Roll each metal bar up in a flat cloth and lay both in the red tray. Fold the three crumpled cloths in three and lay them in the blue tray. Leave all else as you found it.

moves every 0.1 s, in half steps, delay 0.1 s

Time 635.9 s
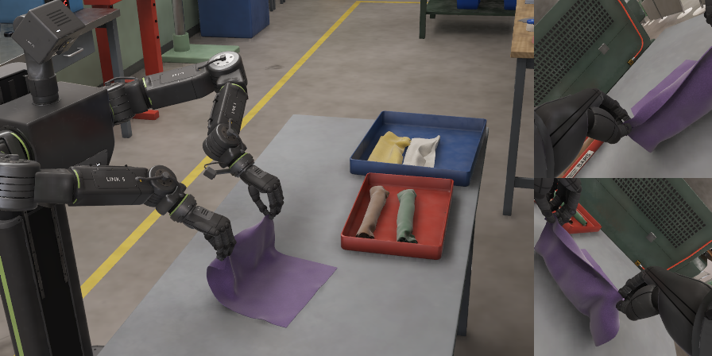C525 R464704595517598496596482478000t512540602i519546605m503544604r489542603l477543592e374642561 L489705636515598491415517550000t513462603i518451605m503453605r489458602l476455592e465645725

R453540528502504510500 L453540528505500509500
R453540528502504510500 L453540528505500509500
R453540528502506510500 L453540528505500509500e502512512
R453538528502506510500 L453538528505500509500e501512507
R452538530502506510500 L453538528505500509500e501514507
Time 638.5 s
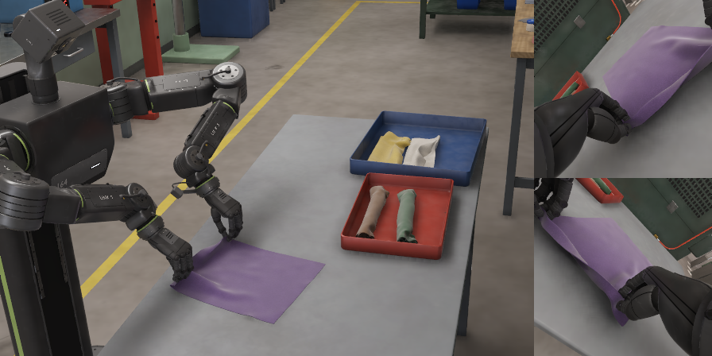C525 R438726610500600500595500469000t512540602i519546605m503544604r489542603l477543592e375652560 L462727652500600500414500550000t513462603i518451605m503453605r489458602l476455592e465654731

R489498506t501490502i499503500m500504501r500507500l500507500 L491498505t499508502i499499500m500497500r500492500
R489498506t501484502i500508500m500508501r500508500l500511500 L491498505t499513502i500495500m500493501r500492500l500492500
R491498505t501489502i500504500m500503501r500504500l500506500 L492498503i500496500m500496501
R492498503t500490501i500507500m500507500r500508500l500506500 L494496504t500510500i500493500m500493500r500492500l500493500
R492496503t500497500i500503500m500503500r500504500l500504500 L494496504t500502500i500498500m500499500r500497500l501497500
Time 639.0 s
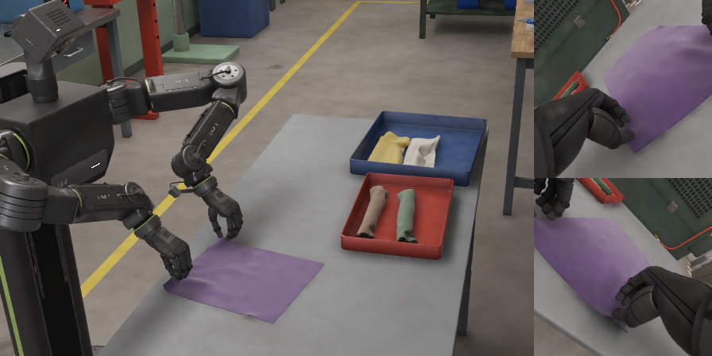C525 R437726611500600500595500469013t512526604i518552605m503551605r489551602l477552592e375652560 L461727653500600500414500550015t512474604i518448605m503447605r489448602l476447592e465655731

Rt500493500i500507500m500508500r500509500l500509500 Lt500505500i500494500m500494500r500493500l501493500
R495494502t500499500i500502500m500502500r500502500l500504500 L495494502t500502500i500497500m500497500r500497500l500496500
R497486503t500495500i500505500m500506500r500506500l500506500 L497486501t500505500i500495500m500495500r500494500l500494500
R497474501499502497500t500498500i500502500m500502500r500502500l500502500 L497474501t500502500i500498500m500498500r500498500l500498500
R497458501t500496500i500504500m500504500r500504500l500504500 L498460499499500497500t500504500i500497500m500497500r500497500l500497500
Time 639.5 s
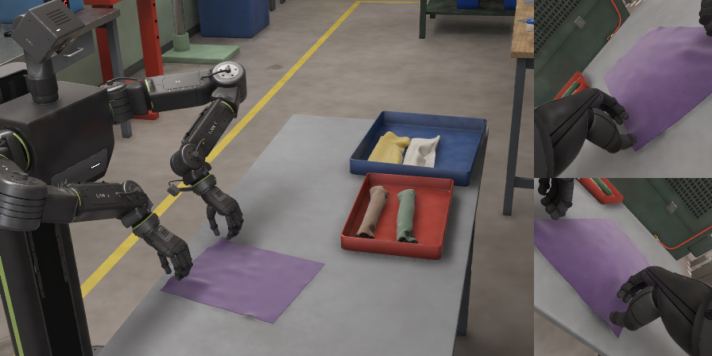C525 R436725611500600500595500468025t512521604i518558605m503559605r489559602l477560592e375651560 L460725653500600500414500550026t512480604i518441605m503441605r489440602l477439592e465654732

R497448501499504497500i500502500l500502500e494466504 L498448499r500498500
R497446501t500497500i500503500m500503500r500503500l500503500 L500446500t500503500i500497500m500497500r500497500l500497500e494468508
R501452498499504497500 L503450499499500497500t500502500
R513462490499506497500t500498500i500502500m500502500l500502500 L515462491t500502500i500498500m500498500r500498500l500498500
R530474480499508497500t500498500i500502500m500502500r500502500l500502500 L532472481498498499500t500502500i500498500m500498500l500498500
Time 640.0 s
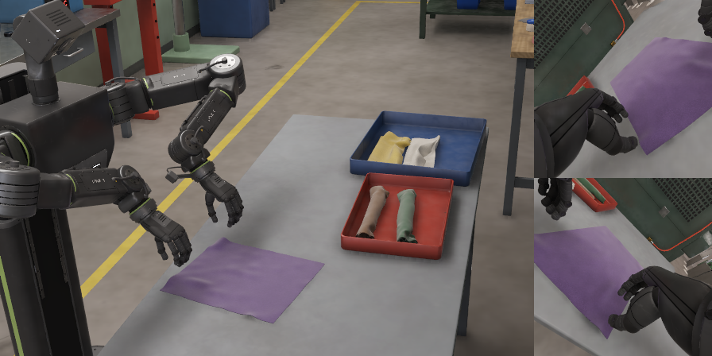C525 R436715611502600500594498466033t512517604i518562605m503562605r489563603l477564592e373645560 L461716653502600499414502550033t512483604i518438605m503438605r489437602l477436592e464649734

R557482464498510499500 L558478466r500499500
R581486448500510500500t500498500l500502500e518496510 L580482456498498499500t500502500r500499500e501490472
R602488435500510500500i500501500e524498515 L600486445499498497500e506490461
R612488427499510497500i500501500m500501500r500501500e531502518 L611488441i500499500m500499500r500498500l500499500
R611492426499510497500e538506523 L611490441499498497500r500499500
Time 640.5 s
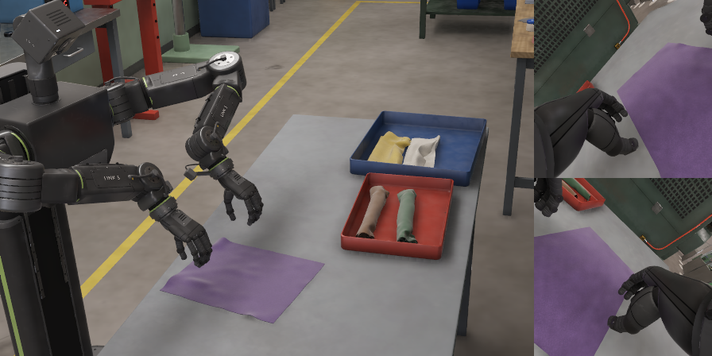C525 R450712602501600499592498460037t512514604i518564605m503564605r489565602l477567592e375644562 L475712645502600499413502549037t512486604i518436605m503436605r489436602l477434592e464647731

R604494432498510495500 L603492444
R590498439499508497500 L591496450499498497500
R578500446499506497500 L580500456
R568506453 L571506461
R564512458 L565512465
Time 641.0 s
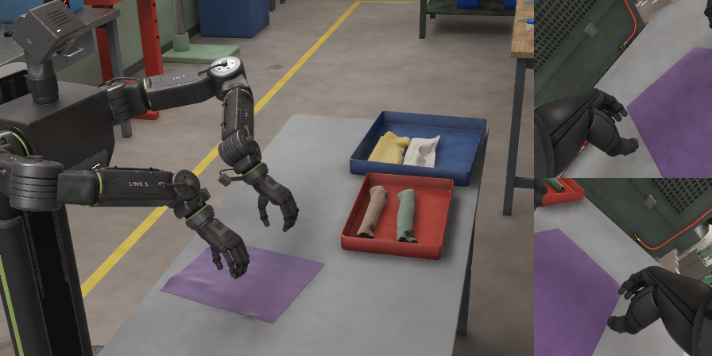C525 R470711589502600499589498455038t512514604i518565605m503565605r489565602l477567592e382646566 L495711634502600499413502548038t512486604i518435605m503435605r489435602l477433592e465647720

R559520458499502497500 L560520467
R558524462500502500500e539530530 L557524468498500499500e500522450
R553530464500504500500e540534533 L555530469
R549534467e538538534 L551534472500500500500
R546538470e535540535 L548538475
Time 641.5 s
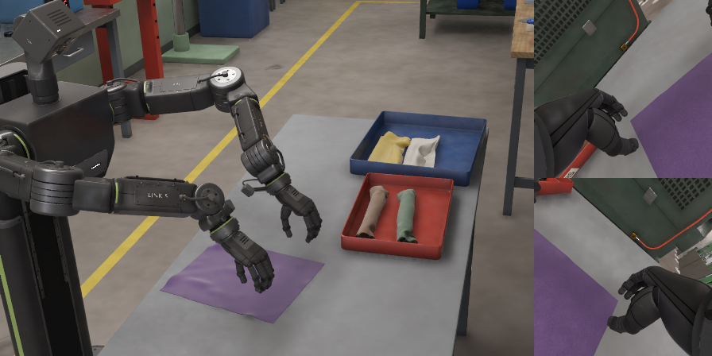C525 R483716581501600499588499453038t512514604i518565605m503565605r489565602l477567592e390651571 L508716627502600499412502548038t512486604i518435605m503435605r489435602l477433592e466651711

R541540472498502499500 L543538477
R526530481 L529530484
hold
hold
R497500501
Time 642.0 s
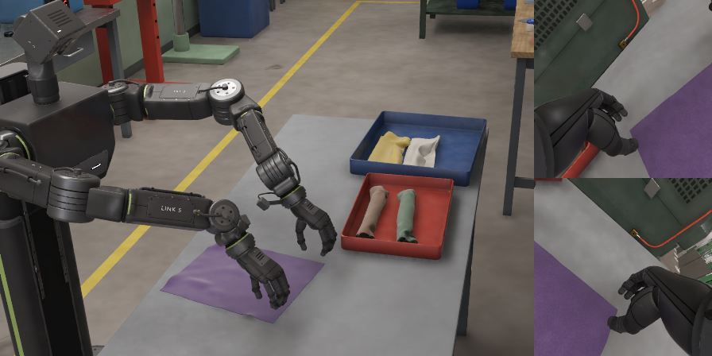C525 R489722576501600499588499452038t512514604i518565605m503565605r489565602l477567592e395658577 L515722624502600499413502548038t512486604i518435605m503435605r489435602l477433592e465657703

hold
hold
hold
R496512500 L496512500
R493526501t501501500r500499500l500499500 L492526499t501499500r500501500l500501500
R491534500t501500500i500499500m500499500 L492534499t501500500i500501500m500501500
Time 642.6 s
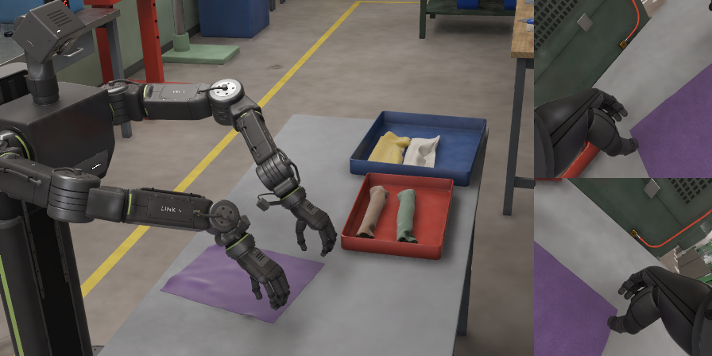C525 R489722576501600499588498452038t512514604i518565605m503565605r489565602l477567592e395658577 L515722624502600499412502548038t512486604i518435605m503435605r489435602l477433592e465657703

R493534501501502498500 L492534499
R493530501 L496528500
R496526500 L496526500
R496518500500500500500 L497520501
R497514501 L497514501
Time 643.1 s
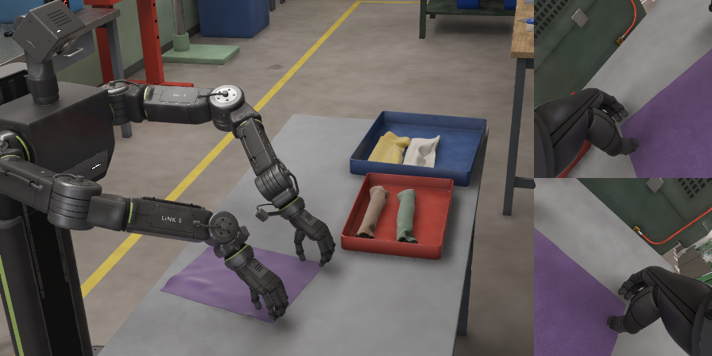C525 R489729576502600499587498451037t513514604i518564605m503564605r489564602l477566592e395662577 L514729623502600499412502548037t513486604i518436605m503436605r489436602l477434592e465661702

R497508501 L497508501
hold
hold
hold
hold
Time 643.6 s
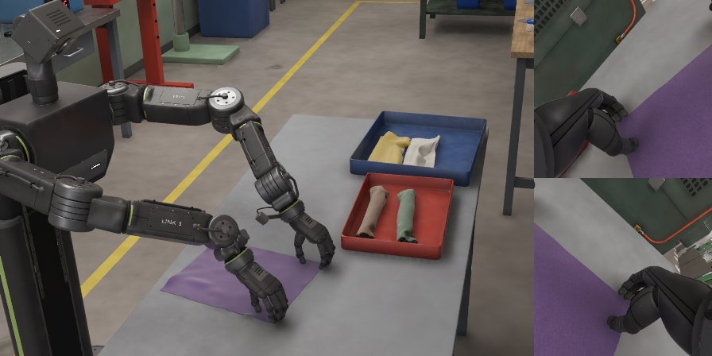C525 R488731576502600499587498452037t513515604i518564605m503564605r489564602l477566592e396663578 L514731623502600499412502548037t513485604i518436605m503436605r489436602l477434592e465662701

Rt500501500i500499500m500499500r500499500l500499500 Lt500499501i500501500m500501500r500501500l500501500
Rt500504500i500498500r500494500l500494500 Lt500496500i500502500r500506500l500506500
Rt500501500m500498500r500498500l500499500 Lt500499500m500502500r500502500l500501500
Rt500503500m500499500r500495500l500495500 Lt500497500r500505500l500505500
Rt501508499i500496499m500498499r500497500 Lt500492499i500504500m500503500r500503500
Rt501514498i500493499m500496499 Lt501486497i500507499m500504499r500504500l500504500
Rt501515497i500493499r500498500l500498500 Lt501484497i500508499m500504499r500503500l500503500
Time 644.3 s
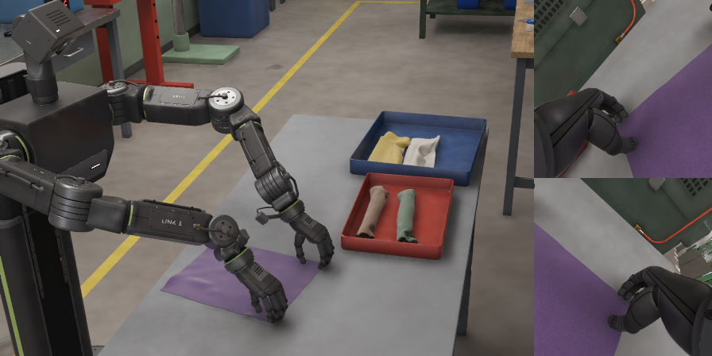C525 R488731577501600499587498452033t513517604i518561605m503562605r489559603l476561592e396663578 L514731623502600499412502548033t513483604i518438605m503438605r489441602l476439592e465662701

Ri500494499m500496499r500498500l500497500 Lt501488497i500507498m500505499r500503500l500503500
Rt500506499m500496500r500496500l500496500 Lt500496500i500503500m500503500r500503500l500504500
Rt500500501i500498500r500496500l501496500 Lt500502501r500504500l501504500
Rt500497502i500500501m500499501 Lt499505502i500499501
Rt499496502m500499501r500497500l500497500 Lm500501501r500503500l500503500
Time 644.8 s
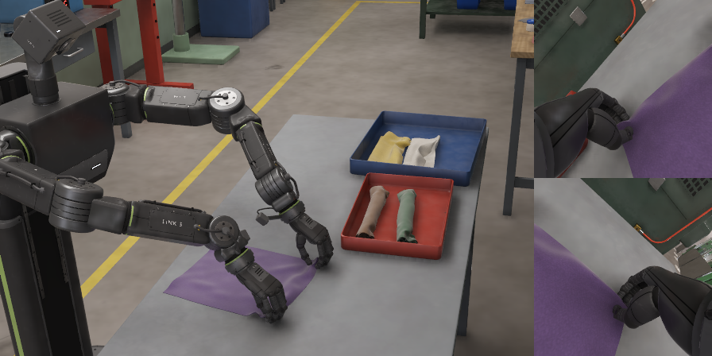C525 R489731576502600499587498452012t514531602i518553604m503557604r489555603l476556592e396663578 L514731623502600499412502548012t514469602i518446604m503444604r489446602l476444592e465662701

Rt499496501i500501501r500499500l500499500 Lt499503501l500501500
Rt499494501i500503500m500501500r500502500l500502500 Lt500505501i500498500m500499500r500498500l500498500
R497502501t499492501i500504500m500502500r500506500l500506500 Lt499507502i500496501m500497500r500494500l500494500
Rt499492501i500504500m500503500r500506500l500507500 Lt499508502i500496501r500493500l500493500
Rt500492502i500503501 Lt499508502
Rt500493501 Lt500508501
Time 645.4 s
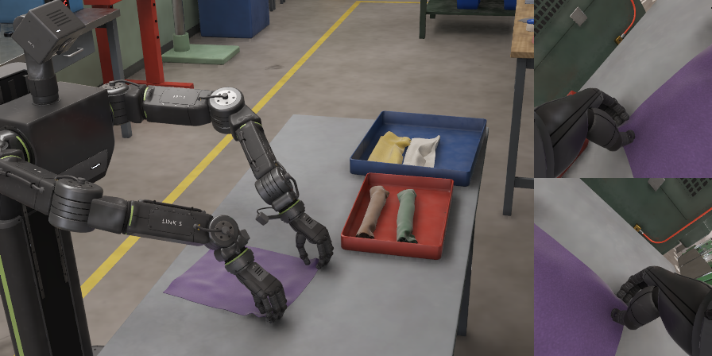C525 R489731576502600499587498452020t513525603i518557605m503558605r489557603l477559592e396663578 L514731623502600499412502548020t513475604i518443605m503442605r489443602l477442592e465662701

Rt500493501 Lt500508501i500499500
Rt500493501 Lt500508501
Rt500498501i500498500m500499501r500499500l500498500 Lt500505501i500501500m500501500r500501500l500501500
Rt500503500i500497499m500499500r500495500l500495500
Rt501510498i500494498m500498499l500494500
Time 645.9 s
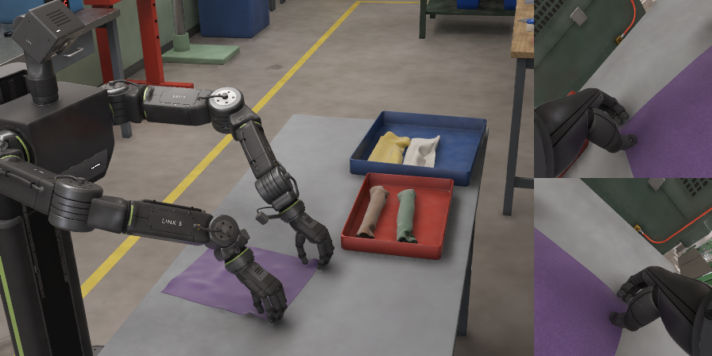C525 R489731576502600499587498452025t512521604i518558606m503559605r489558603l477560592e396663578 L514731623502600499412502548026t512480605i518442606m503442605r489441602l477440592e465662701

Rt501515496i499492498m500496499r500495500l500495500
Rm500497499 Lt500498500i500502500r500505500l500505500
Rl500498500 Lt501492498i500505499m500502500r500506500l500506500
Ri500497500m500498500r500498500l500498500 Lt501496499i500502499m500501500r500503500l500503500
Rt500501500r500498500l500498500 Lt501492498i500504499m500502499r500503500l500503500
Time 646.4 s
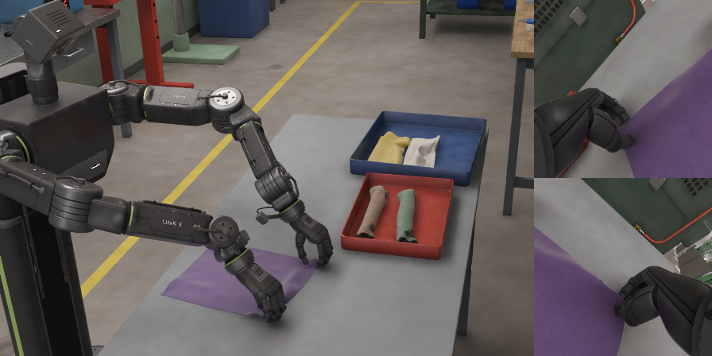C525 R489731576502600499587498452005t513535601i517550604m503555604r489553603l477554592e396663578 L514731623502600499412502548020t512477604i518446605m503443605r489446602l477445592e465662701

Rt500502500i500498500m500498500r500498500l500498500 Lt500502500i500499500m501500500r500499500l500500499
Rt500500501r500497500l500498500 Lt500497500i500502500m500501500r500503500l500503500
Rt500498501i501500500m500499500l500498500 Lt501493498i500504499m500502500
Rt500497501 Lt501489497i500506498m500503499
Rt500496502i500501501m500500501r500501500l501500500 Lt501490497i500506498m500504499r500502500l500502500
Rt499493502i500503501m500501501r500503500l500503500
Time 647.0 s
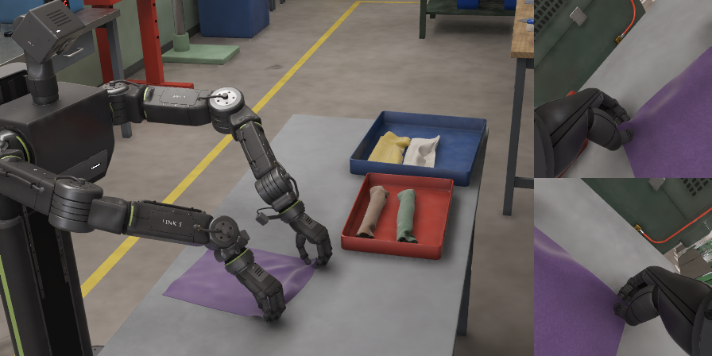C525 R489731576502600499587498452004t513534602i518549604m503553604r489549603l476551592e396663578 L514731623502600499412502548009t514469602i518450604m503446605r489449602l476448592e465662701

Rt499494502r500502500l500501500
Rt500502500i500499500m500499500r500498500l500498500 Lt500497499i500503500m500502500r500502500l501502500
Rt501508498i500495499m500497499 Lt500496499
Rt501511497i500493498m500496499
Rt501509497r500498499l500498500 Lt500495499i499504499m500502500r500502500l500502500
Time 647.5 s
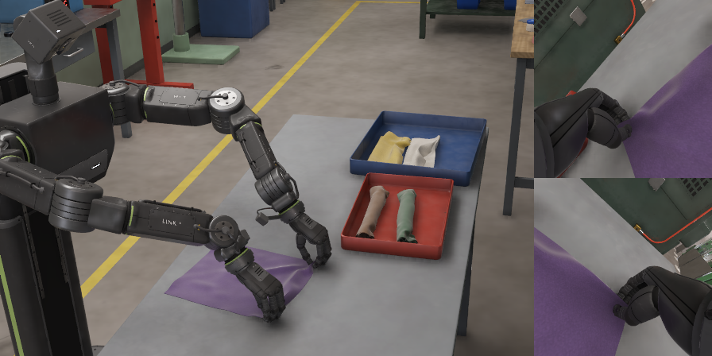C525 R489731576502600499587498452005t513534603i518549605m503552605r489549603l477550592e396663578 L514731623502600499412502548002t514465601i518452604m503450604r489452602l477450592e465662701

Ri499495498m500498499
Rt501507497r500498500l500498500 Li499505499m500502500r500502500
Ri499494498 Lt501494499l500501500
Rm500499500 Lt501494498l500501500
Li500506499m500502500r500502500l500502500
Lt501493497i500507498
hold
Rm500499500 Li500507497m500502499r500501500l500501500
Lr500501500l500501500
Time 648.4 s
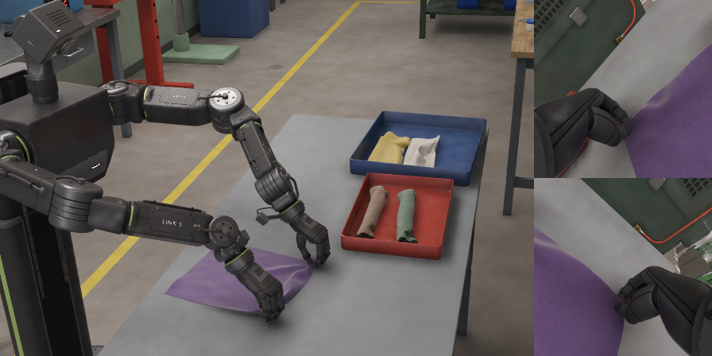C525 R489731576502600499587498452000t513536602i517549604m503549604r489546602l477548592e396663578 L514731623502600499412502548000t514464602i518452605m503453604r489456602l477455592e465662701

Lt500492497
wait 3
R497490501 L497492501
R497480503 L496480500
R494468504499500497500t501508497 L493470501
R493462506 L490462502499500497500e502476505
R491458507 L490458502
R491456507499500497500r500499500 L490456502
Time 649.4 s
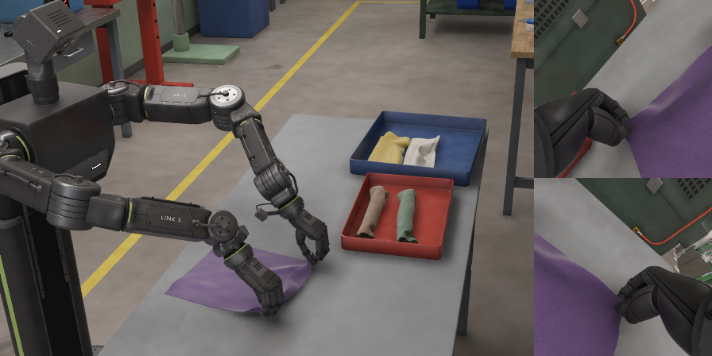C525 R488727577502600499587497452000t513536602i517549604m503549604r489546602l477548592e395661576 L514727623502600499412503548000t514464602i518452605m503453604r489457602l477455592e465660703

R488454508497502497500m500499499 L489454504497502497500
R487450510497502497500l500499500 L486450507498502495500
R482444512496502494500e486464487 L483444510496502494500
R478442515496502494500m500499500e481460488 L481440514496502494500e501468527
R473438517496502494500e480456487 L478438515496502494500e499466532
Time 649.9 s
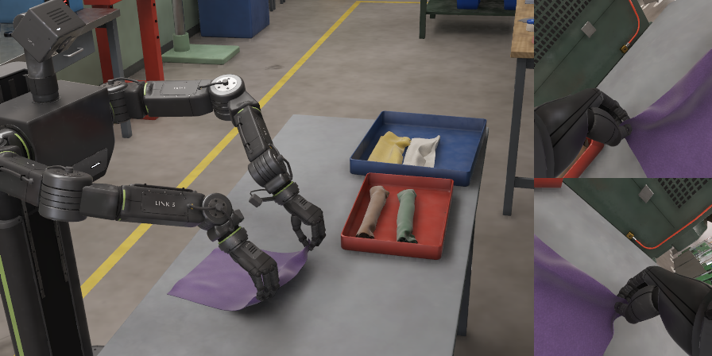C525 R486718578505600497587494451000t513537602i517549604m503548604r489545602l477547592e392654574 L512718624505600497413506549000t514464602i518452605m503453604r489457602l477455592e466654707

R472434519496502494500 L478434516496502494500e498466534
R472432519496502494500 L477432518496502494500e497462532
R474430519497502492500 L479430519496502494500
R474430519496502494500i500493498 L479432517496502494500
R477432518496502494500 L482432516496502494500
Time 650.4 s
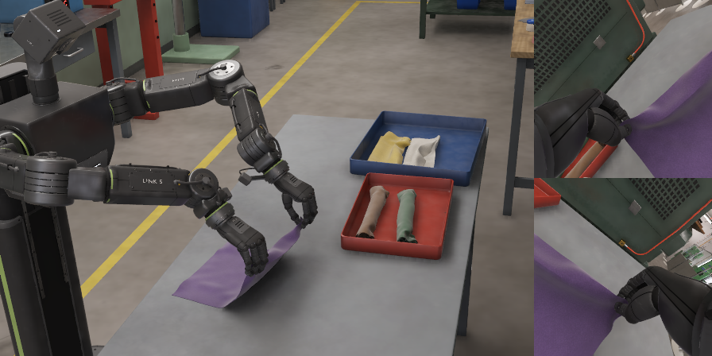C525 R482705582510599494586488450000t513537602i517549604m503548604r489545602l477547592e387645570 L508705627510599494414512550000t514464602i518452605m503453604r489457602l477455592e465647714

R482432516496502494500 L487432516497502492500
R488434517496502494500 L489434515497502492500
R494436515496502494500e495470507 L494436513496502494500
R499438513496502494500e498468510 L498436510496504494500
R502438512496502494500 L502438510496504494500
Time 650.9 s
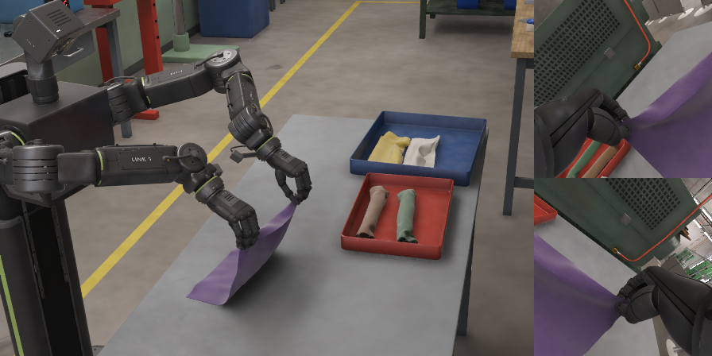C525 R479691585515599491584483449000t513536602i517549605m503548604r489545602l477547592e384638570 L506691630515598491416518551000t514464602i518452605m503453604r489457602l477455592e464641720

R502440510496502494500 L504440511496504494500
R504438511495502491500 L507440509496502494500
R504440511495504491500 L508440508494502493500e493482510
R507440509494504493500 L510440507495502491500e492478509
R507440509496504494500 L512440507495502491500
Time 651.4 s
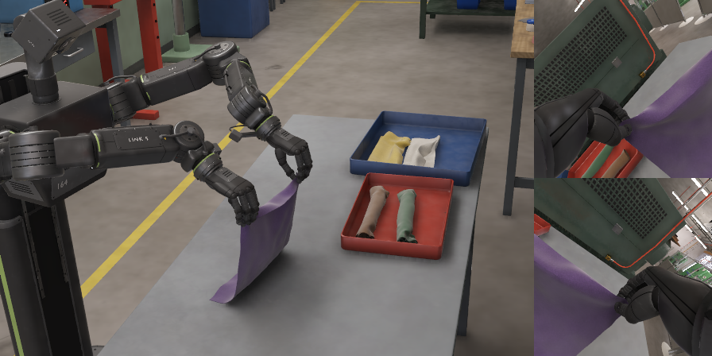C525 R480679587519597488582477448000t513536602i517549605m503548604r489545602l477547592e383632571 L507679632519597488418523552000t514464602i518452605m503453604r489457602l477455592e463637724

R509440508496502494500 L515440506497504492500
R511442509495502491500 L517440505494504493500
R514442508495502491500m500499500e510478522 L520442504494504493500
R517442507494502493500e511478524 L520442504494502493500
R517442507494504493500e512478527 L523442503495502491500
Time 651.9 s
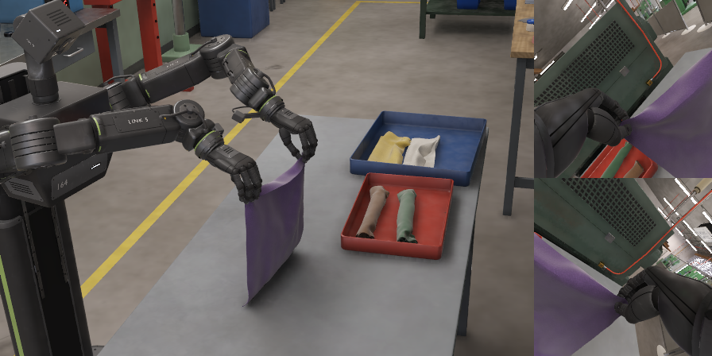C525 R483667589524596484580471447000t513536602i517549605m503548604r489545602l477547592e384628575 L511667633524596484420529553000t514464602i518452605m503453604r489457602l477455592e461633726

R518442508494504493500e515484526 L525442502
R522442505495504491500t501508497e517486527 L528444501497502492500
R526444505497502492500e518488529 L530444502494502493500
R529446504497502492500 L532444501495504491500
R528448506496502494500m500498499r500499500 L534446502494504493500
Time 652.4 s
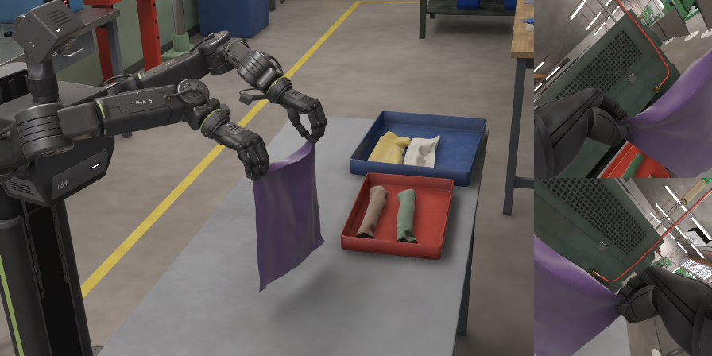C525 R487655590528594480577466446000t513537602i517549605m503548604r489545602l477547592e387624580 L517655633528594481422534553000t514464602i518452605m503453604r489457602l477455592e460631725

R518460503496502494500 L523460501496502494500
R508478501 L513478501
hold
hold
L496498498
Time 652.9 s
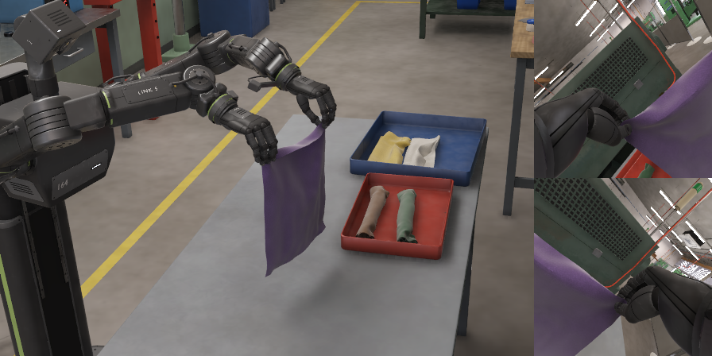C525 R492648590530593478576463446000t513537602i517549605m503547604r489544602l477547592e389623584 L522648633531593478424538553000t514464602i518452605m503453604r489457602l477455592e460630724

hold
hold
hold
hold
hold
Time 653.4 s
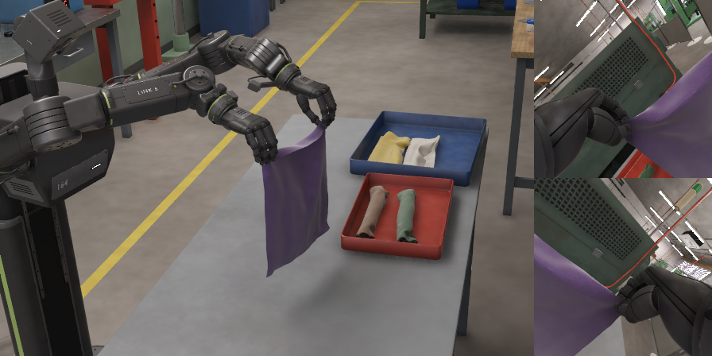C525 R492648590531593478576462446000t513537602i517549605m503547604r489544602l477547592e389623584 L522648633531592478424538553000t514464602i518452605m503453604r489457602l477455592e460630724

hold
hold
hold
hold
hold
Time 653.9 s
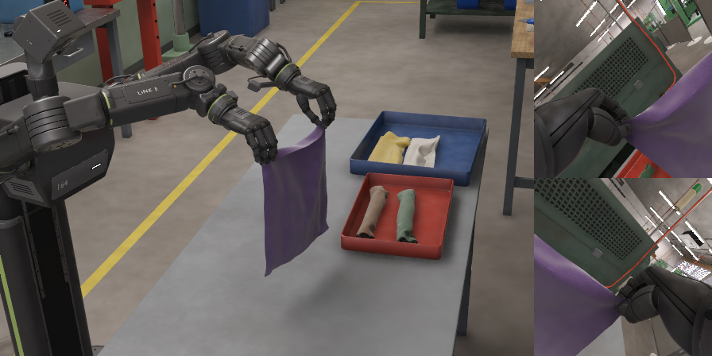C525 R492648590531593478576462446000t513537602i517549605m503547604r489544602l477547592e389623584 L522648633531592478424538553000t514464602i518452605m503453604r489457602l477455592e460630724

hold
hold
hold
hold
hold
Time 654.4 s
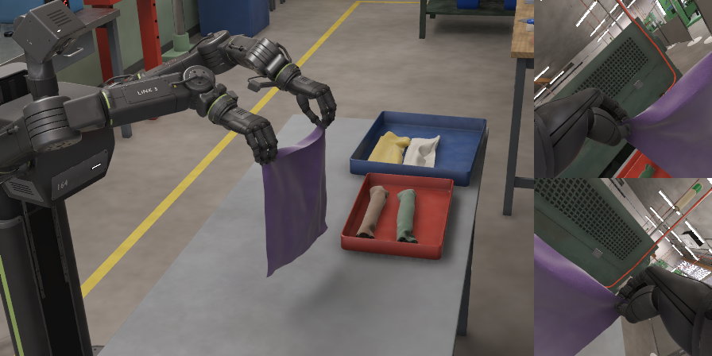C525 R492648590531593478576462446000t513537602i517549605m503547604r489544602l477547592e389623584 L522648633531592478424538553000t514464602i518452605m503453604r489457602l477455592e460630724

hold
hold
hold
hold
hold
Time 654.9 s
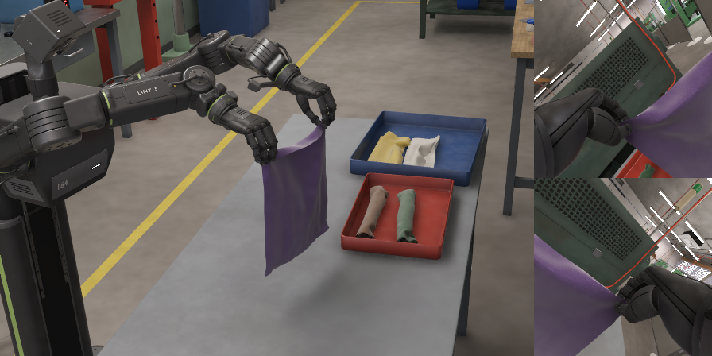C525 R492648590531593478576462446000t513537602i517549605m503547604r489544602l477547592e389623584 L522648633531592478424538553000t514464602i518452605m503453604r489457602l477455592e460630724

hold
hold
hold
hold
hold
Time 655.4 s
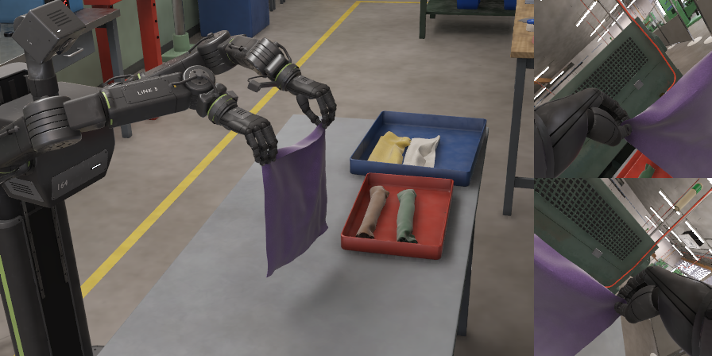C525 R492648590531593478576462446000t513537602i517549605m503547604r489544602l477547592e389623584 L522648633531592478424538553000t514464602i518452605m503453604r489457602l477455592e460630724

hold
hold
hold
hold
hold
hold
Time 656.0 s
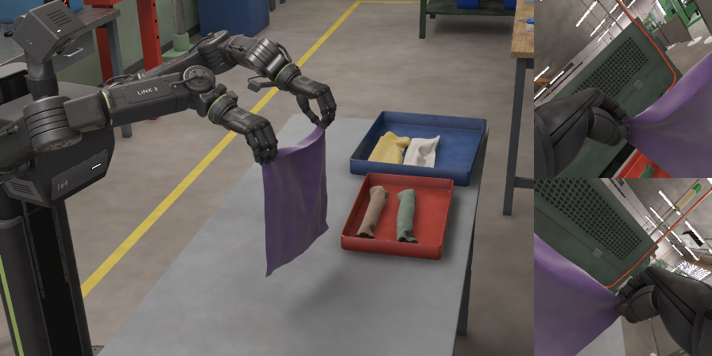C525 R492648590531593478576462446000t513537602i517549605m503547604r489544602l477547592e389623584 L522648633531592478424538553000t514464602i518452605m503453604r489457602l477455592e460630724

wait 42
B500501501
B502505502
R497498501 B504512503
B506519504
B507526506
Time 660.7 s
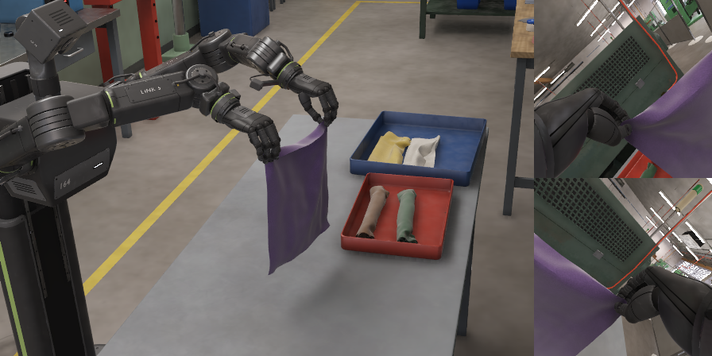C525 R494648593531593479576462447000t513537602i517549605m503547604r489544602l477547592e391623586 L524648636531592478424538553000t513464602i518452605m503453604r489457602l477455592e462630726

B509532508
B511538509
B513543510
B515549512
B516553513
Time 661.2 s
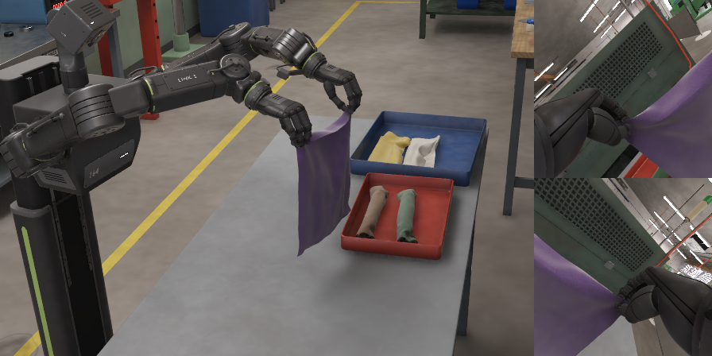C525 R512648612532593480578462449000t513537602i517549605m503547604r489544602l477547592e408623600 L540648656532592479422538550000t513464602i518452605m503453604r489457602l477455592e474630742

B517558514
B517561515
B518564516
B519566516
B520569516
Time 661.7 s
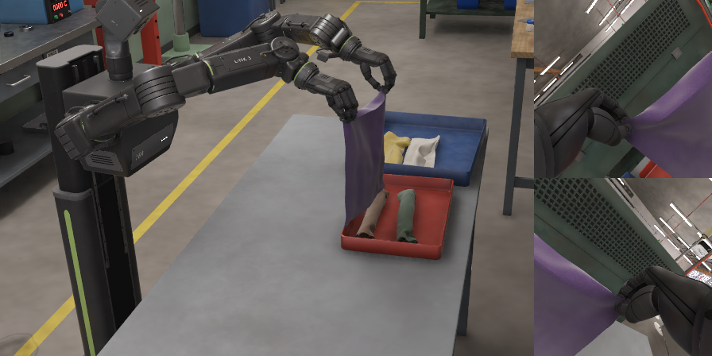C525 R539648645533593481580462454000t513537602i517549605m503547604r489544602l477547592e435623626 L565648690533592481420538546000t513464602i518452605m503453604r489457602l477455592e493630771

B520570517
B520569517
B520569517
B520568516
B519566516
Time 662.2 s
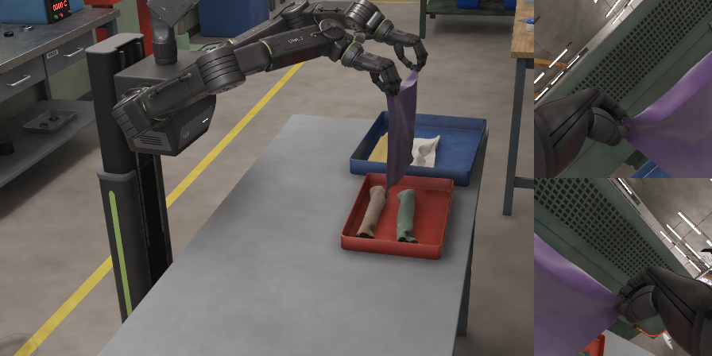C525 R569648684534593483583462459000t513537602i517549605m503547604r489544602l477547592e465622659 L592648731534592483417538541000t513464602i518452605m503453604r489457602l477455592e515630807

B518564516
B518561515
B517557513
B516552513
B514548512
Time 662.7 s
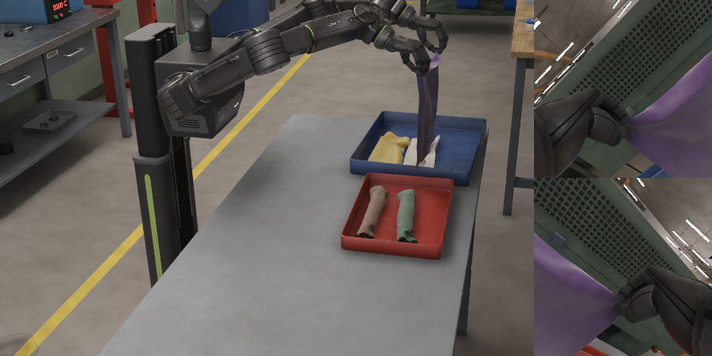C525 R593648720534593485585462463000t513537602i517549605m503547604r489544602l477547592e491622690 L613648768535592485415538536000t513464602i518452605m503453604r489457602l477455592e533630841

B512543510
B511537509
B509531508
B507525506
B506518504
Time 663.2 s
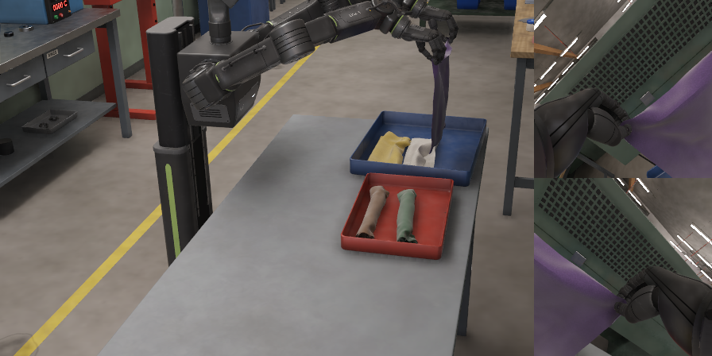C525 R607648743535593486586462466000t513537602i517549605m503547604r489544602l477547592e507622710 L625648792535592486414538533000t513464602i518452605m503453604r489457602l477455592e543630863

B504511503
hold
hold
hold
hold
